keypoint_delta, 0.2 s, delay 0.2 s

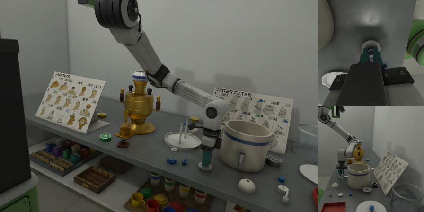R 235 439 730, 0 100 0, -45 0 -89, 15. Base. Camera 469, 2 28 96, 100 -9 0

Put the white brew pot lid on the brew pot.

R500485500493500487507500513 B500500500
